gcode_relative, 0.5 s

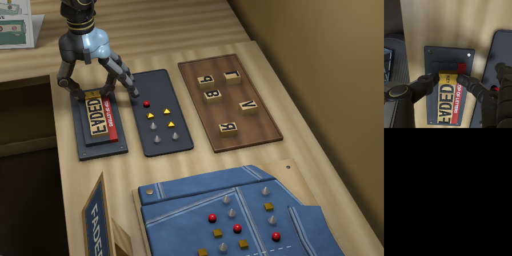R 397 355 23, 0 0 -100, 95 30 0, 32, tips 0 -29 176, 30 100 175, 0 27 178, -30 99 175. Camera 709 -760 873, -5 76 -65, 100 4 -2

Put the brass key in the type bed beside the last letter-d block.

G91 G1 X-0.6 Y0.0 Z-1.0 A0.0 B0.0 C0.0 S34.3
M100 (thumb) 0.0 -13.3 3.8
M100 (middle) 0.0 19.2 6.1
